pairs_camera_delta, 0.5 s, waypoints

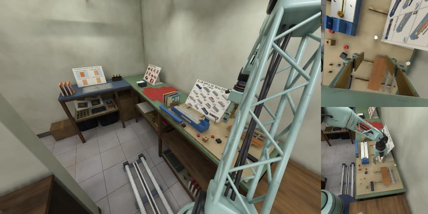R 534 86 848, -2 84 54, 78 -32 53, 86. Base. Camera 648, 0 -85 -53

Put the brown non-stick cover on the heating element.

position x=+105 y=+80 z=-41 rotation rx=-0.5 ry=+5.1 rz=+2.4
